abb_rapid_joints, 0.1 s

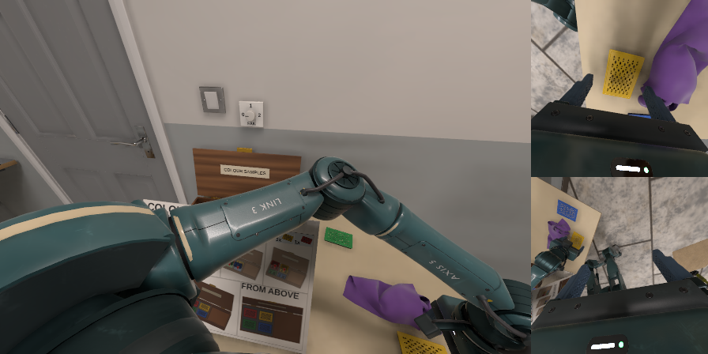R joints 168 70 -135 102 -61 115 -131, 332 -401 415, 0 0 -100, -34 -94 0, 110. L joints 91 -16 -115 68 -79 67 15, 405 -143 49, 0 0 -100, 92 40 0, 89. Torso joints 359. Base. Head 40 33. Camera 98 57 548, 64 54 -55, 64 -77 0
T_ROB_R: MoveAbsJ [167.8,70.0,-134.8,102.3,-61.1,114.8,-131.2], vmax, fine, tool0;
T_ROB_R: g_MoveTo 110.0;
T_ROB_L: MoveAbsJ [91.2,-15.6,-115.4,68.5,-79.1,66.7,15.1], vmax, fine, tool0;
T_ROB_L: g_MoveTo 88.6;
Set_torso [359.5];
Set_base [0.0,0.0,0.0];
Set_head [40.0,33.1];

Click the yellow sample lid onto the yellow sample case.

T_ROB_L: MoveAbsJ [88.7,-16.0,-117.0,66.5,-80.2,65.2,14.2], vmax, fine, tool0;
T_ROB_L: g_MoveTo 78.0;
Set_base [-0.1,0.1,0.0];
Set_head [39.9,33.0];
